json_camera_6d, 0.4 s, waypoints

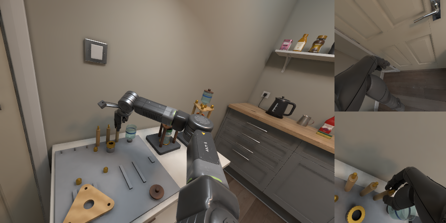R -266 85 686, -23 90 38, -45 -45 78, 11, tips 16 32 125, 22 60 127, 4 56 126, -10 40 66, -21 39 60. L -455 11 5, -23 90 37, 90 34 -27, 96, tips 15 12 123, 21 -106 124, 4 -106 125, -13 -107 122, -28 -104 102. Base. Head -68 17. Camera 499, 23 -90 -37
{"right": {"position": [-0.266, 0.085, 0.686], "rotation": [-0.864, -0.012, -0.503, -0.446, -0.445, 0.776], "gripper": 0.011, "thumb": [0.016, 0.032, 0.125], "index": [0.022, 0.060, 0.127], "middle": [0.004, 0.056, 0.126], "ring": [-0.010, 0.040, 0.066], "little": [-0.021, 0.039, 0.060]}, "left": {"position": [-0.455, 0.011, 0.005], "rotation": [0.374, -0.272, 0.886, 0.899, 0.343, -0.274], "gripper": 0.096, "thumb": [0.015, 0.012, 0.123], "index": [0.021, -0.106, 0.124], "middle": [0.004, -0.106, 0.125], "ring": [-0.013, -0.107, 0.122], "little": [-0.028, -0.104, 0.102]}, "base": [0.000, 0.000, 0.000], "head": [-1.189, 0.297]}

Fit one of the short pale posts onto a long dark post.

{"right": {"position": [-0.245, 0.049, 0.661], "rotation": [-0.864, -0.012, -0.504, -0.446, -0.446, 0.776], "gripper": 0.000, "thumb": [0.015, 0.041, 0.122], "index": [0.022, 0.058, 0.126], "middle": [0.004, 0.049, 0.122], "ring": [-0.010, 0.040, 0.067], "little": [-0.021, 0.039, 0.060]}, "left": {"position": [-0.455, 0.011, 0.005], "rotation": [0.374, -0.273, 0.886, 0.899, 0.342, -0.274], "gripper": 0.096, "thumb": [0.015, 0.012, 0.123], "index": [0.021, -0.106, 0.124], "middle": [0.004, -0.106, 0.125], "ring": [-0.013, -0.107, 0.122], "little": [-0.028, -0.104, 0.102]}, "base": [0.000, 0.000, 0.000], "head": [-1.186, 0.298]}
